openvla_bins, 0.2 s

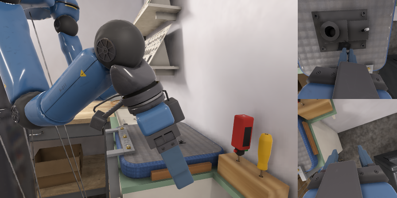R 49 119 301, 41 89 21, 13 17 -98, 64. L 1 110 760, 25 96 15, 2 15 -99, 9. Base. Camera 368, 1 -98 -17

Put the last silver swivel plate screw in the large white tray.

128 128 128 128 128 128 174 118 119 163 125 144 121 0 128 128 128
